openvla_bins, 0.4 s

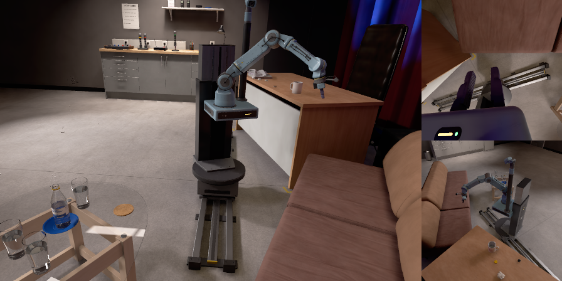R 697 -275 1695, 28 92 28, -28 36 -89, 30. Base. Camera 1290, 3 -93 -38

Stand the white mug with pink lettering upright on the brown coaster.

128 128 128 128 128 128 105 46 161 167
